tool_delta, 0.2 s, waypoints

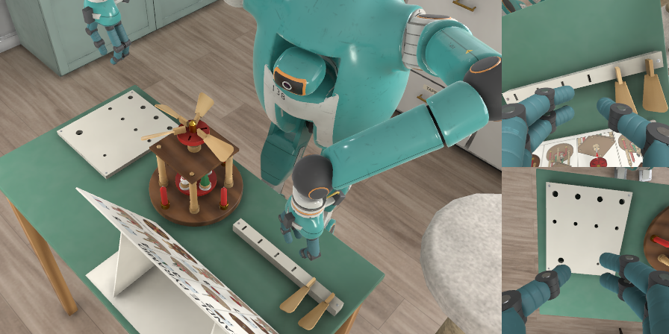R -301 733 998, 0 100 -1, 82 0 -57, 28, tips 0 -23 145, 12 22 146, -12 22 146. L 133 856 558, 1 99 10, 46 8 -89, 22, tips 0 20 145, 12 -19 147, -12 -19 147. Base. Camera 976, 3 75 66, 100 -4 0

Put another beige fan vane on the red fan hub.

R500500499500500500501t500500500i500500500m500500500 L506536536501499474499t500500500i500500500m500499500 B500500500
